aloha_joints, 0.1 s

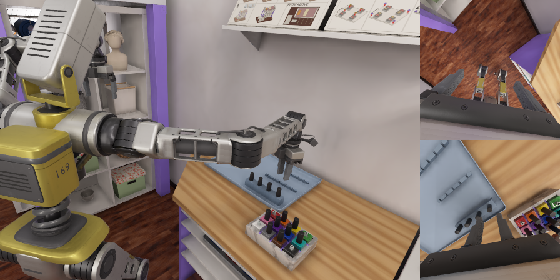R joints 48 93 -49 66 -88 90 -146, 305 -669 137, 0 0 -100, -87 -49 0, 30. L joints 128 30 -98 97 -56 97 -113, 390 101 334, 0 0 -100, 0 -100 0, 110. Torso joints 380. Base. Camera -502 -529 628, 89 16 -43, 20 -98 5
[2.231, 0.529, -1.711, 1.695, -0.983, 1.699, -1.977, 1.00, 0.835, 1.628, -0.851, 1.144, -1.532, 1.575, -2.554, 0.27, 0.380, 0.000, 0.000, 0.000]

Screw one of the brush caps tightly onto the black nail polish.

[2.231, 0.529, -1.711, 1.695, -0.983, 1.699, -1.977, 1.00, 0.797, 1.624, -0.895, 1.143, -1.501, 1.498, -2.554, 0.27, 0.380, 0.000, 0.000, 0.000]
